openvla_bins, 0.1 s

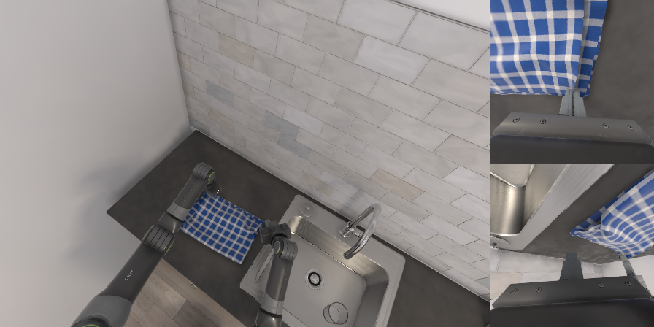R 95 250 1061, -21 -22 95, -97 17 -17, 0. L -161 139 1164, 0 49 87, -83 -49 28, 2. Camera 1267, 6 -56 -83

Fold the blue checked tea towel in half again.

128 128 128 128 128 128 0 128 128 128 128 128 128 0
